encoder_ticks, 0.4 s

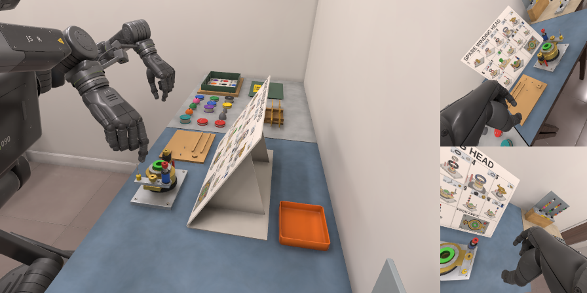R joints 148 34 -114 121 93 -90 111, 440 -151 200, 0 0 -100, 84 -54 0, 40, tips 15 9 124, 15 84 125, 6 43 74, -10 40 66, -22 39 60. L joints 86 74 -51 121 93 -79 11, 435 274 162, 0 1 -100, -81 59 0, 7, tips 15 -31 124, 15 -63 125, 7 -43 74, -10 -40 66, -21 -39 59. Torso joints 188. Base. Camera 619 -703 533, 2 87 -50, 100 -1 3
3733,2431,753,3420,3105,1026,3310,40,15,9,124,15,84,125,6,43,74,-10,40,66,-22,39,60,3027,2891,1467,3421,3111,1154,2171,7,15,-31,124,15,-63,125,7,-43,74,-10,-40,66,-21,-39,59,188,0,0,2048

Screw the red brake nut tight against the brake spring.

3736,2446,757,3431,3100,1031,3288,39,15,9,124,15,85,125,6,44,74,-10,40,66,-21,39,60,3028,2891,1467,3421,3111,1154,2171,7,15,-31,124,15,-64,125,7,-43,74,-10,-41,65,-21,-39,59,188,0,0,2048
